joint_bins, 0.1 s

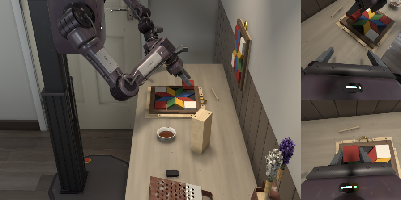R joints 37 17 -56 99 -58 -79 -66, 519 9 82, 61 1 -80, 2 -100 1, 53. L joints 50 85 -85 132 -21 -12 -115, 396 168 93, 43 -53 -73, -78 -63 0, 110. Torso joints 809. Base. Camera 432 -1502 939, -5 84 -54, 100 5 -2

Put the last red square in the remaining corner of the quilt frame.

131 129 123 126 132 130 128 99 128 128 128 128 128 128 128 254 128 128 128 128
